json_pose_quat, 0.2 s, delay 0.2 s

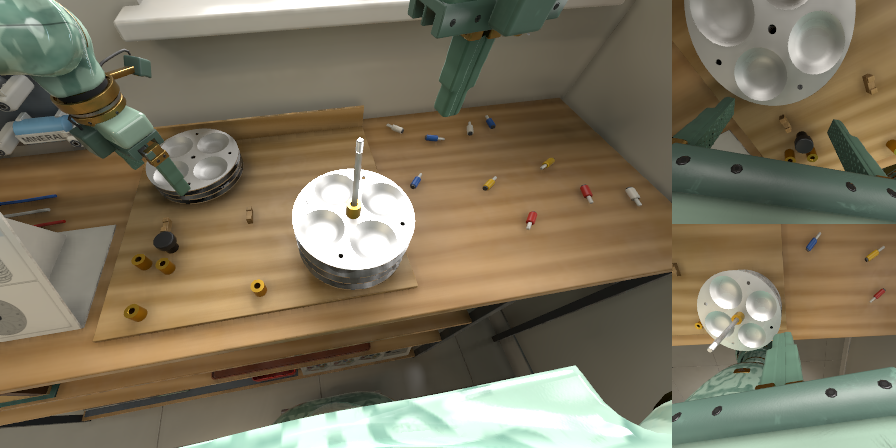R 417 -171 272, 0 1 -100, 17 -99 -1, 0. L 547 229 102, 2 -4 -100, -65 -76 2, 108. Base. Camera 180 -12 438, 54 -9 -84, -17 -99 0
{"right": {"position": [0.417, -0.171, 0.272], "rotation": [0.003, -0.996, -0.086, -0.002], "gripper": 0.000}, "left": {"position": [0.547, 0.229, 0.102], "rotation": [0.017, 0.938, -0.347, 0.016], "gripper": 0.108}, "base": [0.000, 0.000, 0.000]}

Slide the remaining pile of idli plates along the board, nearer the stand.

{"right": {"position": [0.417, -0.171, 0.273]}, "left": {"position": [0.562, 0.249, 0.097], "rotation": [-0.003, 0.946, -0.325, -0.001]}}
